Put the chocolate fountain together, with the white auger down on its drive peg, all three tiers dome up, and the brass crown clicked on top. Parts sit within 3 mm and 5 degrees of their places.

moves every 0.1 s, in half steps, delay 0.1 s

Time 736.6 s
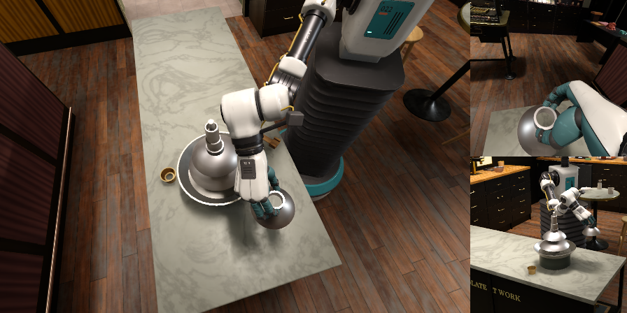C560 R513615294546588486474498404039t515517624i524571625m506571625r490543556l478542551e529619383

R452402551500506500500
R452404554500506500500
R451404557500506500500
R449408558500506500500
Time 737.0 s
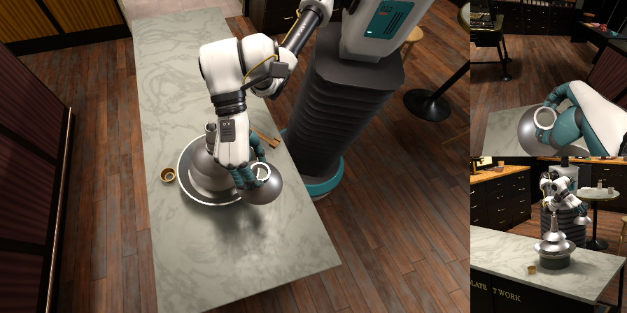C560 R503597304545588484469498405039t515517624i524571625m506571625r490543556l478542551e519611385

R449410560500508500500
R448416566500508500500
R446422570500508500500
R440434576500508500500
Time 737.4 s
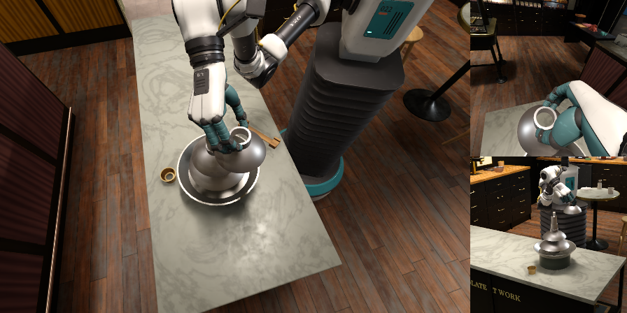C560 R494583314544588481465498406039t515517624i524571625m506571625r490543556l478542551e511604388

R436450584500510500500
R436482581502510499500
R444516571502510499500
R462540547503508498500
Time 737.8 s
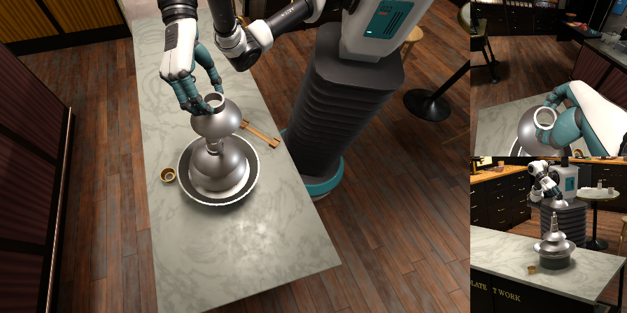C560 R481577329543588479459498409039t515517624i524571625m506571625r490543556l478542551e499598400

R484546523
R501534504
hold
hold
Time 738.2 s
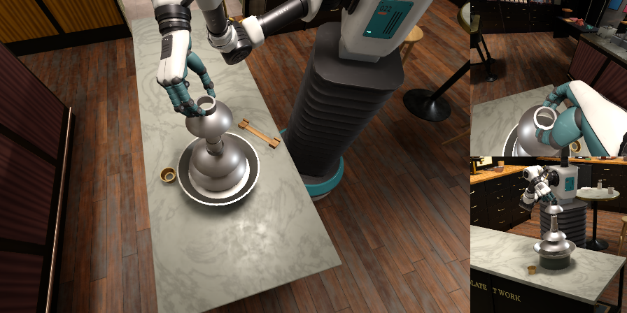C560 R477585333543588479456500410039t515517624i524571625m506571625r490543556l478542551e494603413

R502496503
hold
R502498503
R505508504499500503500
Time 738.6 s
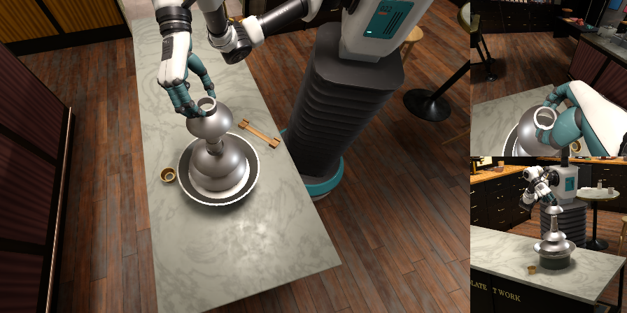C560 R477585334543588479456500410039t515517624i524571625m506571625r490543556l478542551e493603414

R509522506500500507500
R509536506
R507542503
R504550502
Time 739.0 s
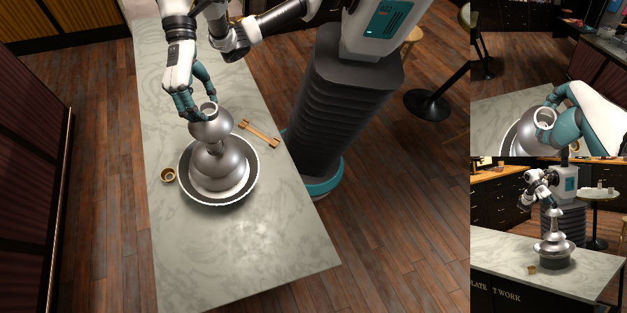C560 R478592334540589479456498410039t515517624i524571625m506571625r490543556l478542551e492606420

R503554501
R503546501
R504536502
R502534503
